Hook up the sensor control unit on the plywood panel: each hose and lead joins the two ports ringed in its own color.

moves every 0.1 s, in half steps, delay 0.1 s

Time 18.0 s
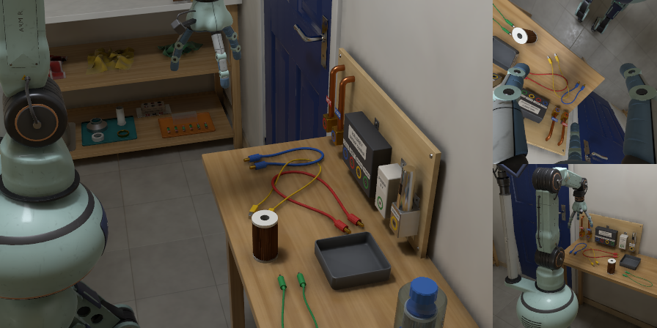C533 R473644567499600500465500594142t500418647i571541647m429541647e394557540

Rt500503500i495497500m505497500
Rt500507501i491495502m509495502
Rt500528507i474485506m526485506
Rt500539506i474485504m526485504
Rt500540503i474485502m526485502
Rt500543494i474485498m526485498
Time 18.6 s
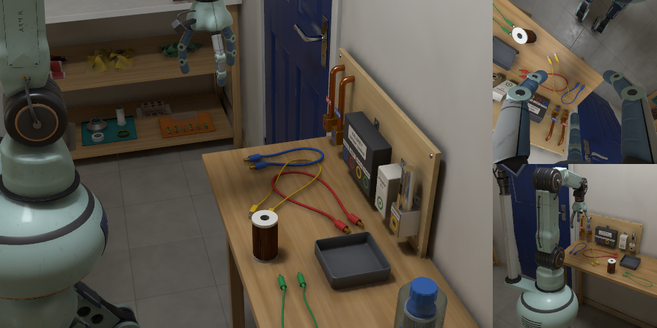C533 R473644567499600500465500594088t500450653i546526652m454526652e394557540

Rt500542487i475486496m525486496
Rt500541479i479488495m521488495
Rt500536470
Rt500529472
hold
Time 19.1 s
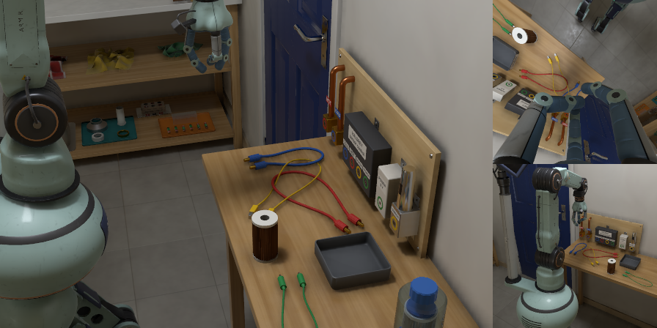C533 R473644567499600500465500594018t500513626i516510647m484509647e394557540

Rt500508491
R501502502t500502495
R505510504499506503500
R508520509497512507500t500500496
R516536518496520512500
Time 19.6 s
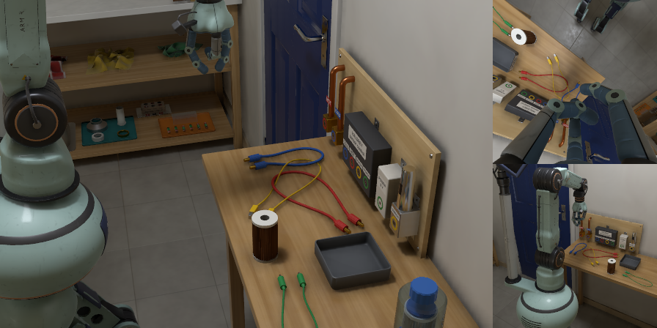C533 R474646567498600499468500595025t500526611i515509646m485509646e395557540

R526554526493530516500
R535572537489542521500t500499499
R539584544485550521500
R542594549481554519500
R542596549479554516500
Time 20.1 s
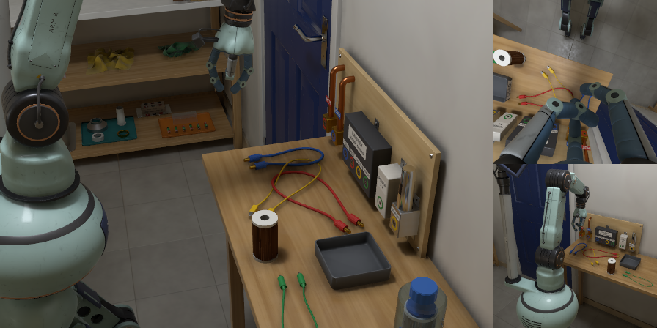C533 R481663576479598493503508600024t500525608i515509646m485509646e418563549

R542598549478554514500t500500501
R544598551478556509500
R544596551477556505500t500501501
R542596552475554502500t500500501
R542596552476552499500t500500502
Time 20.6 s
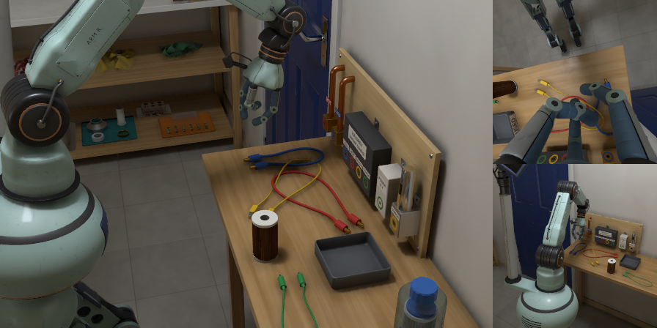C533 R493690590464592486549531581024t500525609i515509646m485509646e446584564

R542596552477550498500
R539592547480548494500
R535586541481542493500
R528572534484536493500
R520558525490528495500
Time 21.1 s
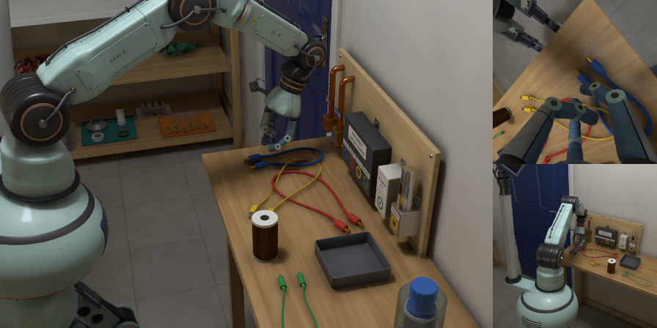C533 R502714602459590483578544545024t500525611i515509646m485509646e461611576

R514536515495518496500
R507522507496510498500
hold
hold
hold
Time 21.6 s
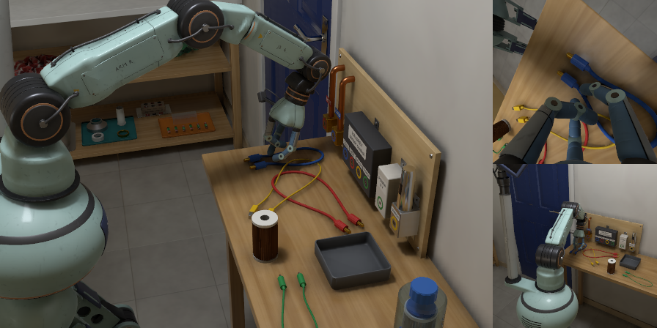C533 R505722605459590484583544533024t500525611i515509646m485509646e465622579

hold
hold
R492508495500502500500
R483516492500504500500
R482526490500504500500
R486532492500504500500
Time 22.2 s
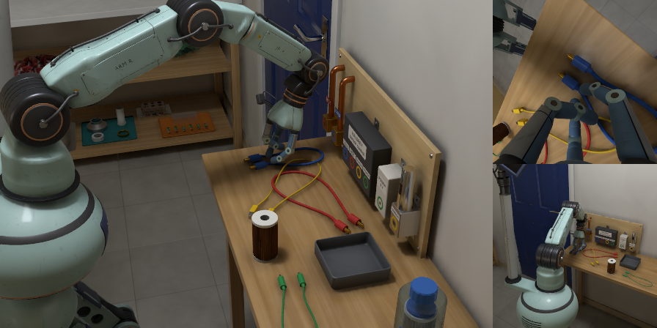C533 R503723604459590484584544532024t500525611i515509646m485509646e464620578

R492528495
R497516499
R497512499i500502501m500502501
Ri501504503m499504503
Ri501507504m498507504
